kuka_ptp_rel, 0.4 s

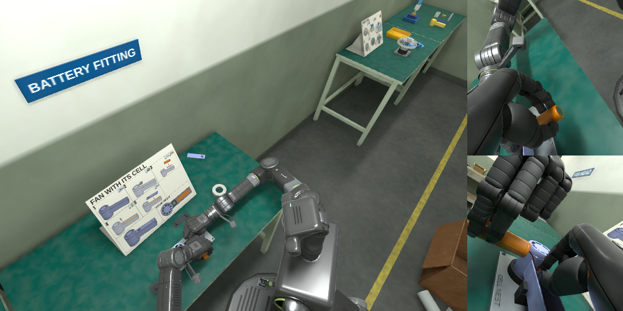R joints 64 49 -74 117 45 -14 27, 479 -4 55, 27 59 -76, 46 61 64, 0, tips 15 41 124, 17 50 125, 6 45 64, -10 42 57, -22 41 52. L joints 89 39 -79 106 120 -66 -54, 391 28 84, -7 -16 -99, 39 90 -17, 16, tips 16 -30 124, 24 -60 125, 7 -61 125, -10 -43 56, -22 -42 51. Torso joints 194. Base. Camera 217 429 1177, 16 -65 -74, -94 -32 8

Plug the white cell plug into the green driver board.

R: PTP_REL {A1 -0.73, A2 -0.22, A3 0.11, A4 -0.28, A5 -0.52, A6 0.25, A7 -0.14}
L: PTP_REL {A1 -0.01, A2 -0.01, A3 0.01, A4 -0.07, A5 0.03, A6 -0.04, A7 -0.05}
L: GRIP(1.2)
